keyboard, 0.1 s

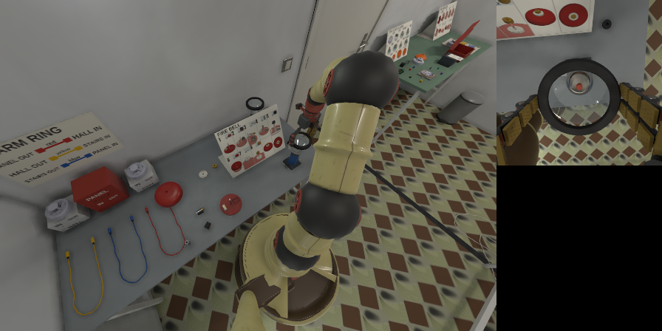R 281 707 606, 0 100 0, 85 0 53, 118. Base. Camera 933, 0 85 53, 100 0 0

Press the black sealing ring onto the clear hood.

> a1 f3 x9
